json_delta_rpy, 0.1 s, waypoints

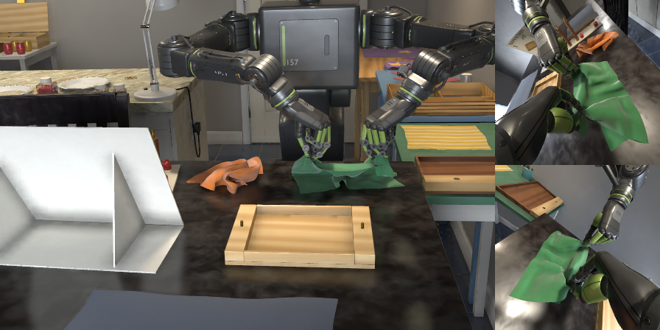R 504 25 1003, 0 1 -100, 3 100 1, 0, tips 14 38 124, 24 46 124, 5 47 123, -10 42 56, -22 42 51. L 497 178 998, 0 1 -100, -31 95 1, 0, tips 19 -53 120, 23 -64 124, 4 -33 117, -10 -43 56, -22 -42 51. Base. Camera 1840 70 1482, -93 -14 -35, -13 99 -4

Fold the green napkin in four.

{"right": {"position": {"x": 5.4, "y": -6.0, "z": 65.9}, "thumb": {"thumb_x": 5.3, "thumb_y": 32.0, "thumb_z": -16.2}, "index": {"index_x": -6.1, "index_y": -14.5, "index_z": -7.6}, "middle": {"middle_x": -1.2, "middle_y": -11.5, "middle_z": -7.5}, "ring": {"ring_x": -0.2, "ring_y": -1.0, "ring_z": 1.2}, "little": {"little_x": 0.3, "little_y": -0.1, "little_z": 0.1}}, "left": {"position": {"x": 11.2, "y": 3.7, "z": 70.7}, "rotation": {"roll": -0.1, "pitch": -0.1, "yaw": 0.3}, "thumb": {"thumb_x": 0.0, "thumb_y": -19.8, "thumb_z": -12.6}, "index": {"index_x": -1.2, "index_y": 11.5, "index_z": -3.4}, "middle": {"middle_x": -0.1, "middle_y": 1.1, "middle_z": -1.0}, "ring": {"ring_x": -0.2, "ring_y": -0.2, "ring_z": -0.4}, "little": {"little_x": 0.7, "little_y": 0.8, "little_z": 1.0}}, "base": {"forward": -0.5, "left": -0.8, "turn_left": 0.0}}
